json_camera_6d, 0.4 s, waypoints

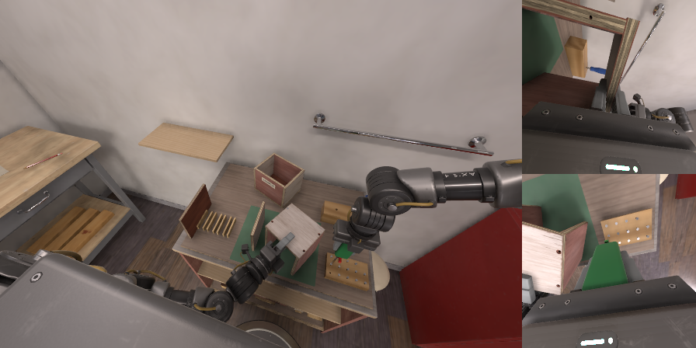R 265 237 610, 0 68 73, 96 21 -20, 42. L 99 218 652, 74 -49 46, 0 -69 -73, 11. Base. Camera 807, 0 -69 -73
{"right": {"position": [0.265, 0.237, 0.610], "rotation": [0.290, -0.697, 0.656, 0.957, 0.213, -0.196], "gripper": 0.042}, "left": {"position": [0.099, 0.218, 0.652], "rotation": [-0.678, -0.534, 0.506, -0.002, -0.686, -0.727], "gripper": 0.011}, "base": [0.000, 0.000, 0.000]}

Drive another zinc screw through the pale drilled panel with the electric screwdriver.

{"right": {"position": [0.265, 0.245, 0.621], "rotation": [0.290, -0.697, 0.656, 0.957, 0.213, -0.196], "gripper": 0.032}, "left": {"position": [0.099, 0.220, 0.655], "rotation": [-0.676, -0.539, 0.503, -0.006, -0.679, -0.735], "gripper": 0.000}, "base": [0.000, 0.000, 0.001]}
